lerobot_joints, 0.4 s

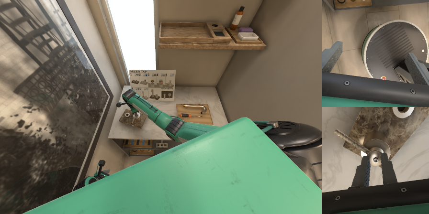R joints 34 -6 -29 58 10 -91 115, 641 -28 864, 0 -1 -100, 100 5 0, 19. L joints -32 -4 6 121 22 -80 130, 279 201 829, 18 -35 -92, -66 -74 15, 110. Torso joints 841. Base. Head -23 54. Camera 121 -27 1622, 53 -22 -81, -39 -92 0
{"right_j1.pos": 34.4, "right_j2.pos": -6.5, "right_j3.pos": -28.7, "right_j4.pos": 58.0, "right_j5.pos": 10.3, "right_j6.pos": -91.3, "right_j7.pos": 114.9, "right_grip.pos": 18, "left_j1.pos": -32.4, "left_j2.pos": -4.0, "left_j3.pos": 6.4, "left_j4.pos": 120.7, "left_j5.pos": 22.2, "left_j6.pos": -80.4, "left_j7.pos": 129.9, "left_grip.pos": 100, "t1.pos": 841.4, "forward.pos": 0.0, "left.pos": 0.0, "turn_left.pos": 0.0, "pan.pos": -22.7, "tilt.pos": 54.4}

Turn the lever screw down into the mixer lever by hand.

{"right_j1.pos": 37.7, "right_j2.pos": -1.3, "right_j3.pos": -39.8, "right_j4.pos": 58.4, "right_j5.pos": 21.9, "right_j6.pos": -89.8, "right_j7.pos": 71.2, "right_grip.pos": 18, "left_j1.pos": -32.4, "left_j2.pos": -4.0, "left_j3.pos": 6.4, "left_j4.pos": 120.8, "left_j5.pos": 22.2, "left_j6.pos": -80.4, "left_j7.pos": 129.9, "left_grip.pos": 100, "t1.pos": 841.2, "forward.pos": 0.1, "left.pos": 0.0, "turn_left.pos": 0.0, "pan.pos": -22.6, "tilt.pos": 54.4}
